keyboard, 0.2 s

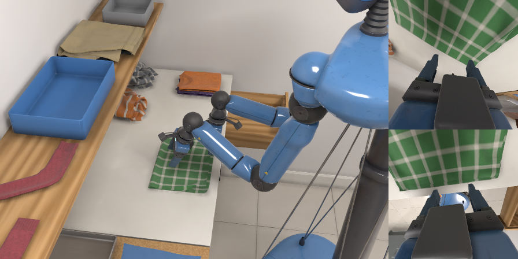R 98 1247 1487, -10 99 -5, 11 7 99, 71. L -64 1222 1397, -35 91 22, 9 27 -96, 70. Base. Camera 2083, 1 62 79, 100 -2 0

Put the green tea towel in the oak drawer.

R> a1 f2 s5 i1 L> a7 f5 w11 k1 e1 l2
